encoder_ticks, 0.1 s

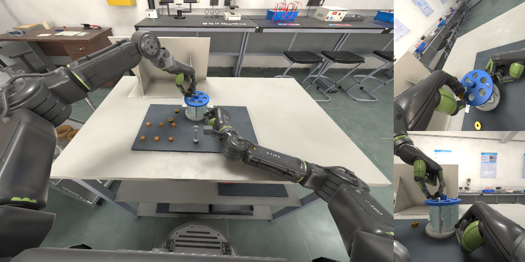R joints 49 34 -71 115 -19 -61 115, 547 -18 876, 62 54 -57, 78 -32 54, 0, tips 21 44 81, 17 51 125, 6 43 74, -10 41 66, -22 39 60. L joints 94 30 -82 75 96 -59 -7, 598 64 962, 6 -7 -100, -61 79 -9, 13, tips 18 -33 124, 25 -61 126, 6 -59 125, -10 -42 57, -22 -42 51. Torso joints 307. Base. Head 2 48. Camera 94 6 1274, 67 3 -74, 4 -100 0
2606,2430,1237,3360,1826,1350,3358,0,21,44,81,17,51,125,6,43,74,-10,41,66,-22,39,60,3121,2385,1119,2902,3141,1372,1963,13,18,-33,124,25,-61,126,6,-59,125,-10,-42,57,-22,-42,51,307,0,0,2048,2075,2594

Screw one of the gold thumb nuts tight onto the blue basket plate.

2604,2428,1235,3352,1830,1354,3359,0,21,45,80,17,52,125,6,43,74,-10,40,66,-22,39,61,3120,2381,1119,2895,3142,1371,1959,17,18,-31,124,25,-64,126,6,-61,125,-10,-42,57,-21,-42,51,306,0,0,2048,2074,2594
